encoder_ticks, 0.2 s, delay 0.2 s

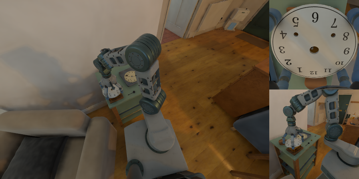R joints -5 -42 10 119 0 51 -17, 447 252 104, 0 0 -100, 43 90 0, 145, tips 0 -81 158, 82 0 158, 0 82 158, -82 0 158. Torso joints 503. Base. Camera 10 151 713, 55 -10 -83, -17 -98 0
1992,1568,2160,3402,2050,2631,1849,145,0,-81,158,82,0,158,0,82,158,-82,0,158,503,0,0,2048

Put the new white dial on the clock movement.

1993,1566,2173,3413,2050,2606,1850,130,0,-73,160,70,-2,160,-1,68,161,-68,-2,160,503,0,0,2048
